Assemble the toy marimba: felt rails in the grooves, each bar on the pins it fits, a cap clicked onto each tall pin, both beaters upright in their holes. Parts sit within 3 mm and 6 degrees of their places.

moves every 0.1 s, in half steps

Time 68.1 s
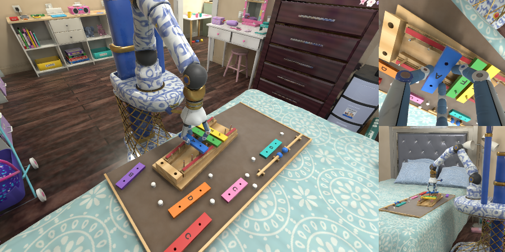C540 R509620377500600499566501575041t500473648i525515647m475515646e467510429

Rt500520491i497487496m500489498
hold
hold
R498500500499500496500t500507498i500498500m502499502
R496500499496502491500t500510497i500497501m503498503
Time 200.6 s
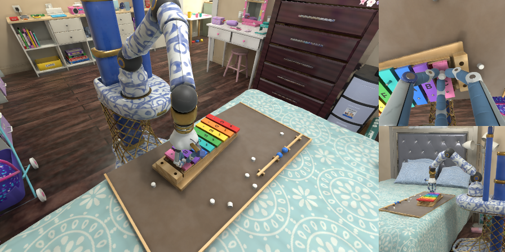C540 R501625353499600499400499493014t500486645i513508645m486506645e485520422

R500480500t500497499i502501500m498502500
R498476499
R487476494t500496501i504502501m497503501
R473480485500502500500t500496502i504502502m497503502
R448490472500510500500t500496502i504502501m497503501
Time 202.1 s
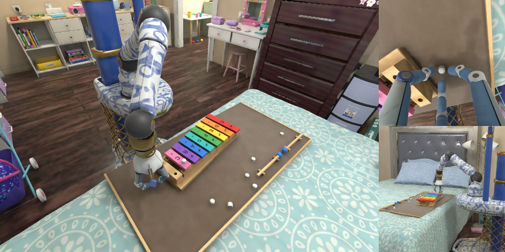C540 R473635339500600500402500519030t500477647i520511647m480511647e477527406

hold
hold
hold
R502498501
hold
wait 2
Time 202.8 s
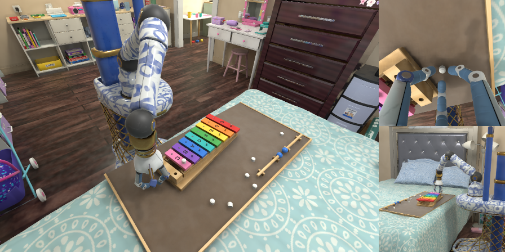C540 R474635339500600500402500519030t500477647i520511647m480511647e477527406

R498512499499502502500
R496522501
R498528501498500501500
R499526502
R499518502
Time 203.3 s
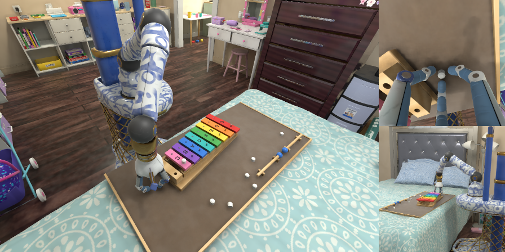C540 R473640339499600499402500520030t500477647i520511647m480511647e478529405

hold
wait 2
Rt500503500i497499500m503499500
Rt500506500i495497500m508496500
Rm505497500
Rt500506500i495497500m505497500
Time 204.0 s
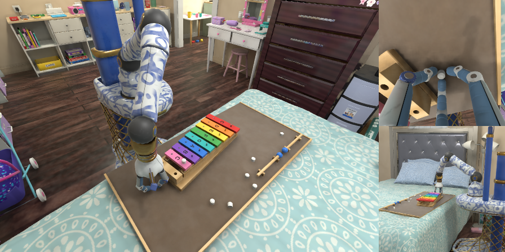C540 R473641339499600499402500520020t500482647i516509647m485509647e478530405

R501500498t500506500i495497500m504497500
Rt500506498i493496497m507496497
R500500500t500515492i481489488m519489488
Rt500521487i474485480m527485480
Rt500514492i482489488m519489488
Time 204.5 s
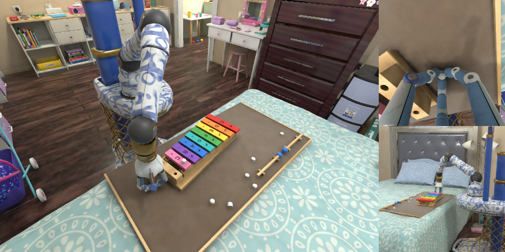C540 R473641339499600499402500520010t500487646i512507646m489507646e478530405

Rt500512493i484490490m516490490
Rt500514493i482489489m518489489
Rt500515492i481489488m518488488
R500496500t500516491i480488487m519488487
R500482500
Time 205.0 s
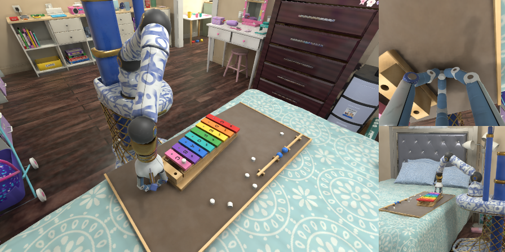C540 R473641339499600499402500520010t500487646i511506645m490506646e478529405

R501460502i481489487
R511432507502494501500
R523412514502488501500
R548412529502484501500
R574426547500480500500
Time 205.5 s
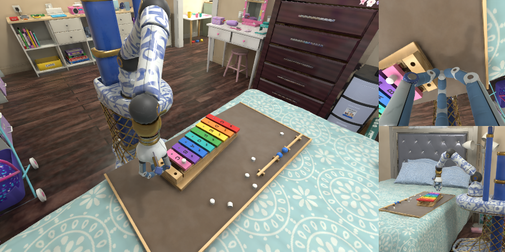C540 R478623342499600499401500513009t500487646i511507645m490506646e477520414

R594454558502480501500
R603480565502480499500
R599498562502482499500e534496544
R587506554502486501500
R559518536502490501500
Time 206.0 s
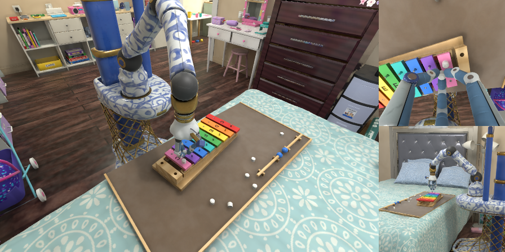C540 R503618358500600500400500496009t500487646i511507645m490506646e485516427

R532524521
R512516509501498498500i482488488m519487487
R503506503
hold
hold
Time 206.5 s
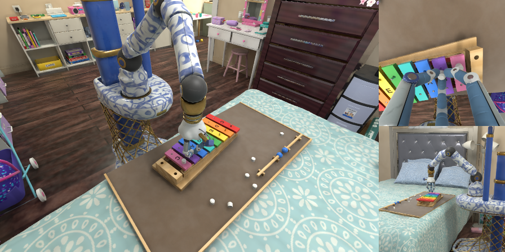C540 R508621361500600500400500494009t500487646i511506645m490506646e487517428

R500500500
R502504501
R504508499498500501500
R502510499
R500512500
R500512500
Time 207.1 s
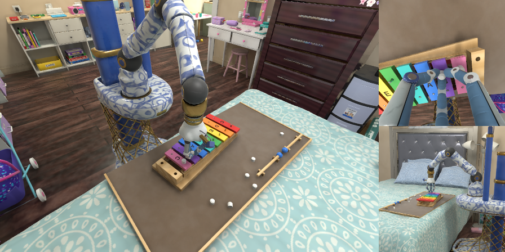C540 R508623360499600499400499494009t500487646i511506645m490506646e488518427

R500512500
R500512500m518487487
R500512500
R500512500
R501516498
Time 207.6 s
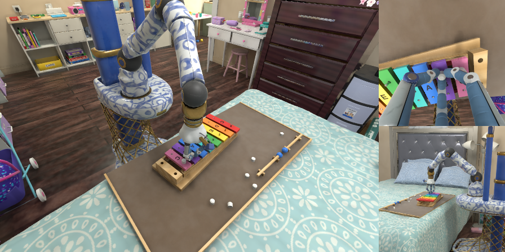C540 R508625361500600499400500494009t500487646i511506645m490506645e488519427

Rt500517491i482488488m519486487
R501514498i481487487m520485485
Rt500518490i478487485m523486484
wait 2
R500500500t500513493i484490490m517490489
R500490500t500504499i495497498m505497498
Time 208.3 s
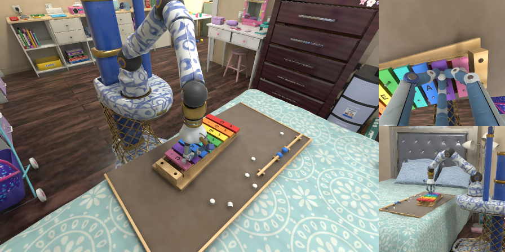C540 R508625361500600499400500493009t500487646i511507645m490507646e488519427

R501490498t500499500i500501500m499500500
R501490498i501501500m499500500
R500490500t500499499i501501499m500500499
R500486500t500498499i501501499m500500499
R500482500t500493500i505503500m495503499
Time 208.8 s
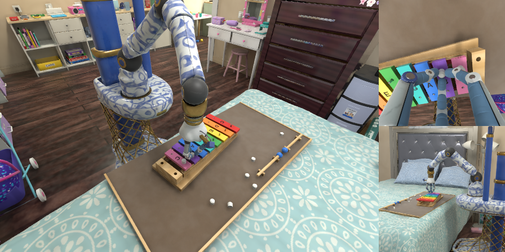C540 R508623360500600499400500494015t500484645i513509645m487508646e488518428

R501478498i506503501m493504500
R505478489t500495501i506502501
R511480476500498500500i504501501
R522490450498490499500t500498501
R532498428498482499500
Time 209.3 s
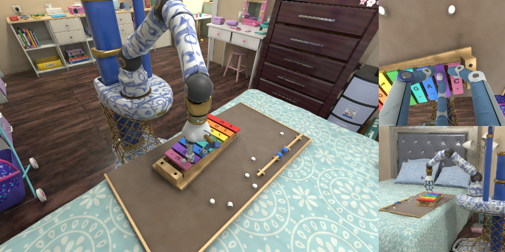C540 R512618353500600498401499489029t500478647i519511646m480512646e488520425

R541502409496474499500t500499500
R543504400496470499500
R544516398494466500500
R543532402494466500500
R533554424494470498500
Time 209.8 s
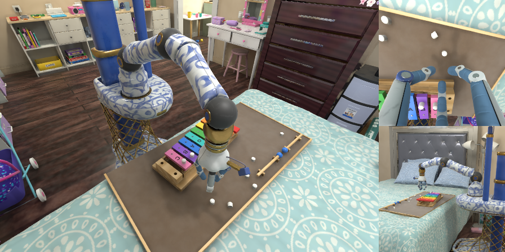C540 R523623328499600495408497462030t500477647i519511646m480512646e489542405

R522568450496476499500
R513562474496484499500
R507546489497490497500
R501524496
hold
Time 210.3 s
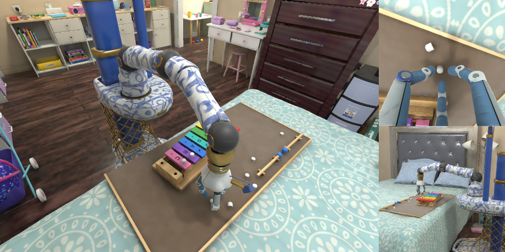C540 R525635323500600493412497452030t500477647i519511646m480512646e488557398

hold
hold
R501512504
R500524506498500501500
R501530504
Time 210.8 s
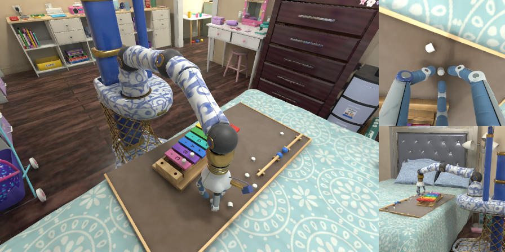C540 R525637324500600492412496452030t500477647i519511646m480512646e489556399

R499526502
R500516500
hold
hold
Rt500503500i498499500m501499500
Rt500508500i493496500m506496500
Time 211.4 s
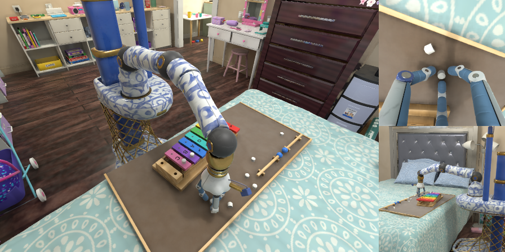C540 R525641324500600492412496452028t500478647i519511646m481511646e489558399

Rt500504500i498499500m503498500
Rt500507497i490494496m509494496
Rt500502500i498499500m501499500
Rt500503501i497498501m502499501
Rt500501500i498499500m502500500
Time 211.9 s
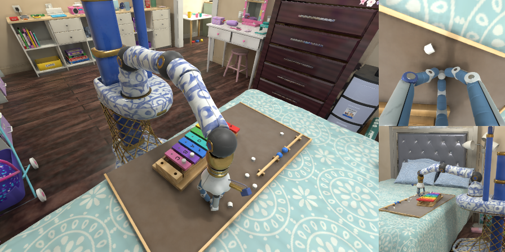C540 R525641324500600492412496452015t500485647i513507647m486508646e489558399

Rt500512494i484491491m516491492
Rt500513493i483490489m517490490
Rt500511495i486492492m514492492
Rt500513493i484491489m517490489
Rt500515492i481489487m519489487
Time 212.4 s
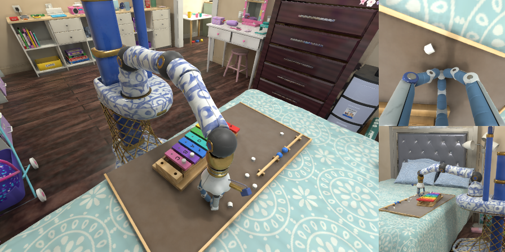C540 R525641324500600492412496452010t500487645i510506645m488507645e489558399

R500498500t500516491i480489486m520488486
R500486500
R499468502i480489486m521488486
R499446510500504500500t500517490i479488485m521487485
R497428520502506499500i478488485m522487485
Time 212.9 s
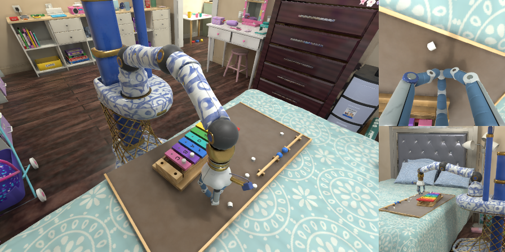C540 R525635325500600492412496453009t500487645i510506645m488507645e489553401

R490422545504508499500t500518490i478488484m523486484
R483430570506510500500t500519489i476487482m524485482
R482450592506510500500t500522487i474485479m527484479
R478472604506510502500t500522486m527484478e504414578
R477488610508512502500e502426579
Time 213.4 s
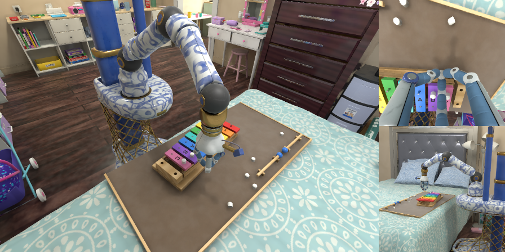C540 R521620343501600495408499461009t500488645i510505645m488507645e490529416

R477496608508512502500
R480498598506510502500
R482500582504506501500
R489508557504504501500
R493514535
